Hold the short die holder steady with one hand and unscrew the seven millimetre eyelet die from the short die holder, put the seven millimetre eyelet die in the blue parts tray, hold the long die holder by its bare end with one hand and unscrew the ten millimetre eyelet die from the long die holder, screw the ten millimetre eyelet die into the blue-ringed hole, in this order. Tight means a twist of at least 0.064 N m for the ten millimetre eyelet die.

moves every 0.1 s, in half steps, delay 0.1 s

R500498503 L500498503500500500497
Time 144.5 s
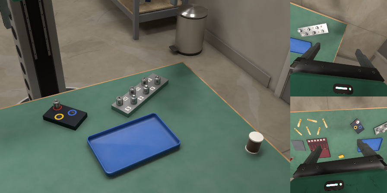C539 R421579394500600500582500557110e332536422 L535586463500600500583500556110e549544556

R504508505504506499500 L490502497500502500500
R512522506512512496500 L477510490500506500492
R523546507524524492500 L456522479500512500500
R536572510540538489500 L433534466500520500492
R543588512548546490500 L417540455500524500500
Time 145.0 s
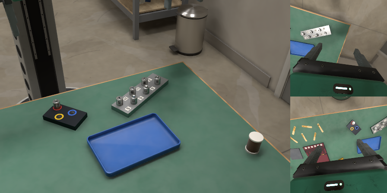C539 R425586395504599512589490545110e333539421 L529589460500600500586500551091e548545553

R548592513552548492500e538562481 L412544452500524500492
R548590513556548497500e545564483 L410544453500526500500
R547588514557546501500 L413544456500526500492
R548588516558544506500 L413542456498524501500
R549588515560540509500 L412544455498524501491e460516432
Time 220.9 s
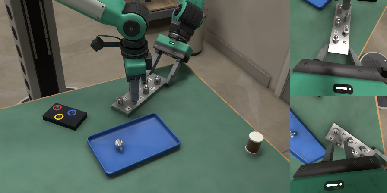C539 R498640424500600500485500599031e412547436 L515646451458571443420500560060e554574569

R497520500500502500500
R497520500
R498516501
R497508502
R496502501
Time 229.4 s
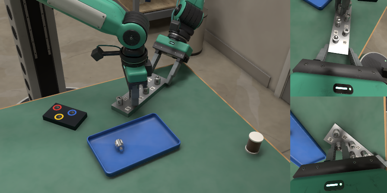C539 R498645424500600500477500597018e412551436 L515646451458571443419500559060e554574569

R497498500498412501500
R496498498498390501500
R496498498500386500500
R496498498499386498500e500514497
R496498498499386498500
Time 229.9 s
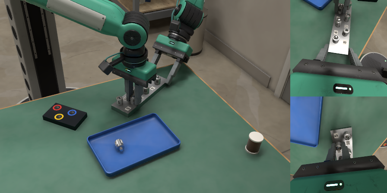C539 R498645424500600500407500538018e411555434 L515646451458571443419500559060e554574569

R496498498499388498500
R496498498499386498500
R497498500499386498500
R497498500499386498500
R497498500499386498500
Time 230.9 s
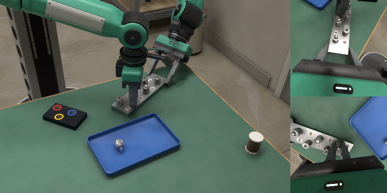C539 R498645424500600500513500401018e408562431 L515646451458571443419500559060e554574569

R497498500500386500500
R497498500500386500500
R497498500499386498500
R497498500500388500500
R497498500500388500500
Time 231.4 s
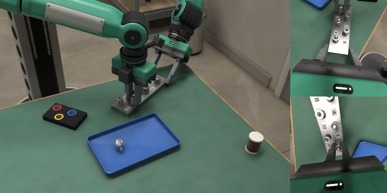C539 R498645424500600500588500453018e407564431 L515646451458571443419500559060e554574569

R497498500500386500500e504508502
R496498501500386500500
R496498501500386500500
R496498501500386500500
R496498501500388500500
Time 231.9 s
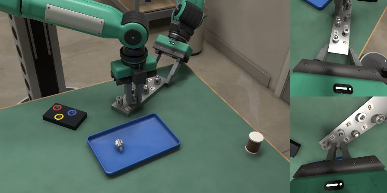C539 R498644424500600500585500552018e407566431 L515646451458571443420500559060e554574569

R496498501500394500500
R496498501500408500500
R496498501500442500500
hold
hold
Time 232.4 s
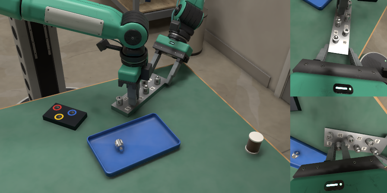C539 R498644424500600500526500597018e406568430 L515646451458571443420500559060e554574569

hold
R496498498500500500510
R496498498500500500509
R496498501500502500500
hold
R498498501500526500500
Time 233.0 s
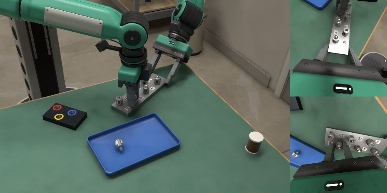C539 R498644423500600500526500597027e406568430 L515646451458571443420500559060e554574569

R498498501500570500500e509494505 Le498506494
R498498501500602500500
R498496501499612498500
R496498501500614500500
R496498501502614499500
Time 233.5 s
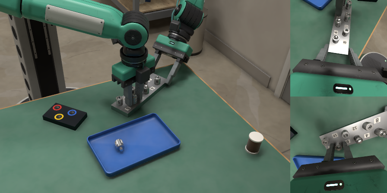C539 R498644424500600500579500562027e407566431 L515646451458571443420500559060e554574569

R496498501502614499500
R497498500500612500500
R498498501500612500500e511492507 Le499504496
R498498501500614500500
R497496500500614500500
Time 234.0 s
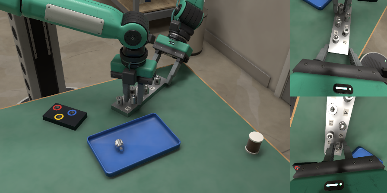C539 R498645424500600500593500463027e407564431 L515646451458571443420500559060e554574569

R496498501500614500500
R497498502499614498500
R498498501499612498500
R497496500500614500500
R497496500502614499500e511488507
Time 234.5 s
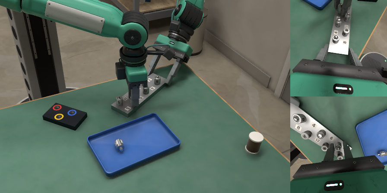C539 R498645424500600500504500400027e408562432 L515646451458571443420500559060e554574569

R498498501502614499500
R497498502500612500500
R496498501500614500500
R497496500500614500500
R497498500500614500500
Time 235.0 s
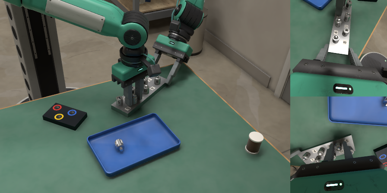C539 R498644424500600500422500438027e409558432 L515646451458571443420500559060e554574569

R496498501500614500500
R497498502500614500500
R497498500500614500500
R498498501500614500500
R497498500500614500500e514490512
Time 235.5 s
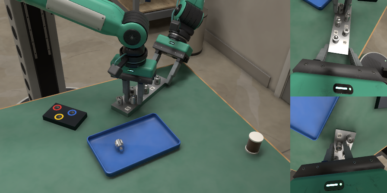C539 R498645423500600500412500547027e411555434 L515646451458571443420500559060e554574569

R497498502502608499500
R496496501502602499500
R497496500500576500500
R497498500500538500500
hold
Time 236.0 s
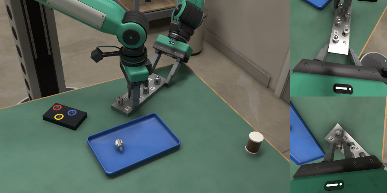C539 R498644423500600500476500597027e412551436 L515646451458571443420500559060e554574569

hold
R497498502500498500473
hold
hold
hold
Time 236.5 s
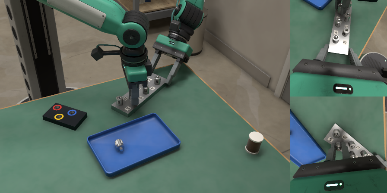C539 R498645424500600500477500597018e412551436 L515646451458571443419500559060e554574569

R497498500500476500500
R497498500500432500500
R497498500499398498500
R497498500499388498500
R497498500500386500500
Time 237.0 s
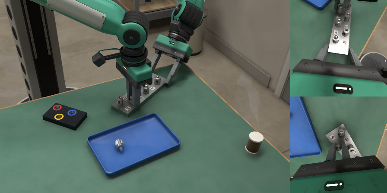C539 R498644424500600500431500572018e411554434 L515646451458571443419500559060e554574569

R497498500499386498500
R497498500499386498500
R497498500499386498500e502514499
R497498500499386498500
R497498500499388498500
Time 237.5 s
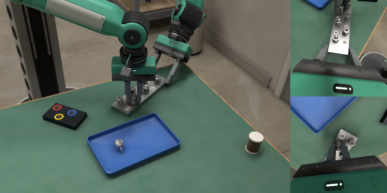C539 R498644424500600500401500486018e409557433 L515646451458571443419500559060e554574569

R497498500499388498500
R497498500499386498500
R497498500499386498500
R497498500499386498500
R497498500499386498500
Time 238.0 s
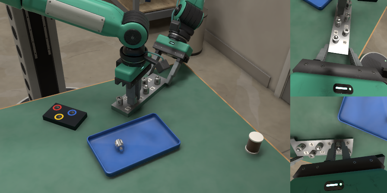C539 R498644424500600500462500408018e408560432 L515646451458571443420500559060e554574569

R497498500499386498500
R497498500499386498500
R497498500499386498500e501506502
R497498500500386500500
R497498500500386500500
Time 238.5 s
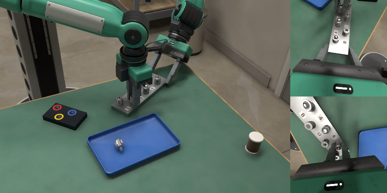C539 R498644424500600500569500428018e408563431 L515646451458571443420500559060e554574569

R496498498499386498500
R496498498500386500500
R496498498500386500500
R497498500500386500500
R497498500500388500500
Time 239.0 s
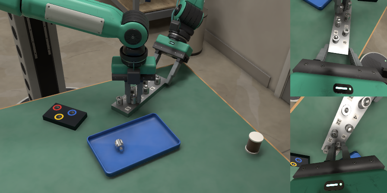C539 R498644424500600500599500514018e407565431 L515646451458571443419500559060e554574569

R497498500500388500500
R496498498500390500500
R496498498500398500500e502504503
R496498498500424500500
R497498500500462500500
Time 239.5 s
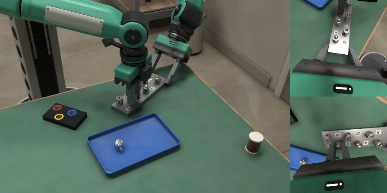C539 R498644424500600500541500591018e406567430 L515646451458571443419500559060e554574569

L498498501
hold
hold
R496498498500502500510
hold
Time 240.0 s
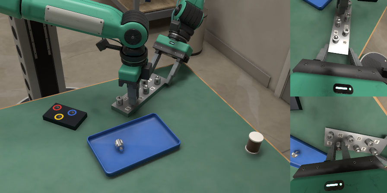C539 R498644424500600500525500597019e406567430 L515646451458571443420500559060e554574569

hold
R498498504
R498498504500526500500 L496498501
R497498502500570500500
R497498500500602500500
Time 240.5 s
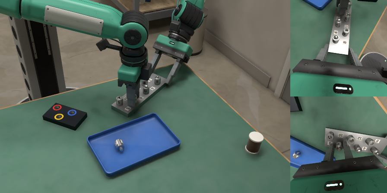C539 R498644424500600500539500592028e406567431 L515646451458570443420500560060e554574569

R497498500500612500500
R497498502500614500500
R497498502499614498500
R496498501499612498500e507492502
R497496500502614499500
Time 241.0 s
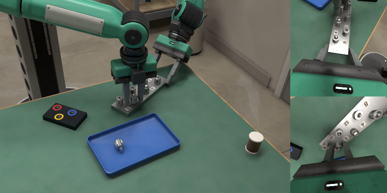C539 R498644424500600500599500515028e407565431 L515646451458570443420500559060e554574569

R497496500502614499500
R496498501500614500500
R497498502500614500500
R498498501500612500500
R497498500500614500500e509492505 Le499506496
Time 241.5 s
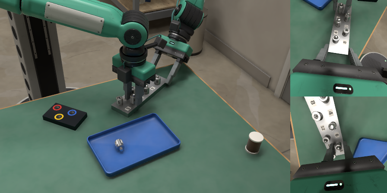C539 R498644424500600500562500422028e407563431 L515646451458571443420500559060e554574569

R497498500500614500500
R497496502499614498500
R497498502499614498500
R497496500502614499500
R497498500502614499500
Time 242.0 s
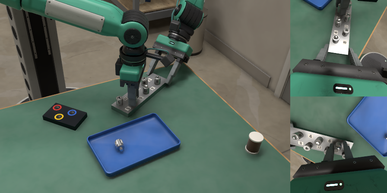C539 R498644424500600500463500407028e408560432 L515646451458571443419500559060e554574569

R497498500500614500500e512492509
R497498502500612500500 Le499496493
R498496501500612500500
R497498500500614500500
R497498500500614500500
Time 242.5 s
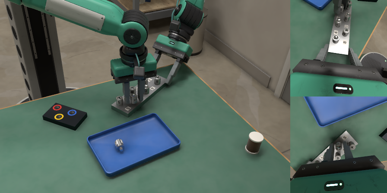C539 R498644424500600500403500475028e409557433 L515646451458570443419500559060e554573569

R497496500500614500500
R496498501500614500500
R497498502502614499500e513488510
R497498502502610499500
R497496500500604500500
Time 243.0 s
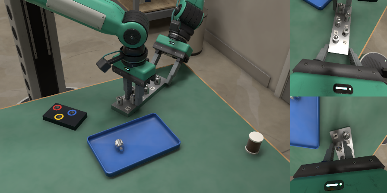C539 R498644424500600500438500578028e411552435 L515646451458571443420500559060e554573569

R497498500500576500500
R497498500500538500500
hold
hold
R497498502500500500472
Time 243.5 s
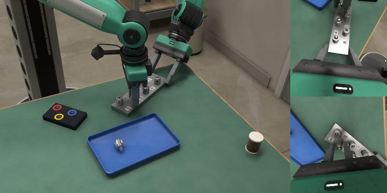C539 R498644423500600500478500598028e412551436 L515646451458571443420500559060e554573569

hold
hold
hold
R497498500500474500500
R497498500500430500500
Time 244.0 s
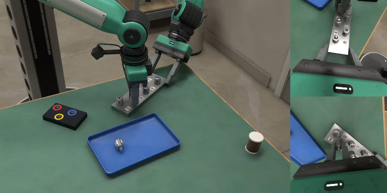C539 R498644424500600500472500596018e412551436 L515646451458571443419500559060e554573569

R497498500499398498500
R496498498499388498500
R496498498500388500500
R496498498500386500500
R497498500499386498500
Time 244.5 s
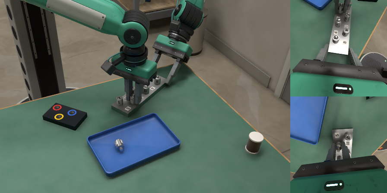C539 R498644424500600500408500539018e410555434 L515646451458571443419500559060e554573569

R497498500499386498500 L498498501
R497498500500386500500
R496498498500386500500e500514500
R496498498499388498500
R496498498499386498500
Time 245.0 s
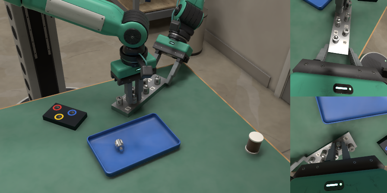C539 R498644424500600500427500432018e409559432 L515646451458571443420500559060e554573569

R496498498500386500500
R497498500500386500500
R497498500499386498500
R497498500499386498500
R497498500500388500500
